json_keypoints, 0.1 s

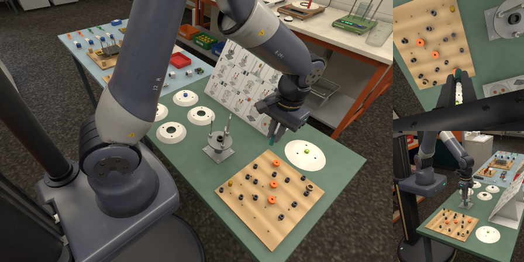R 470 -152 177, 0 0 -100, 1 100 0, 13. Base. Camera 11 -330 644, 45 52 -72, 77 -64 2
{"arm": {"points": [470.1, -151.5, 297.2, 469.4, -168.4, 177.3, 469.7, -135.8, 177.2]}, "base": [0.0, 0.0, 0.000]}

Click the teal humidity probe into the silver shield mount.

{"arm": {"points": [452.3, -105.8, 322.8, 451.3, -116.0, 202.8, 451.5, -95.9, 202.8]}, "base": [0.0, -0.1, 0.000]}
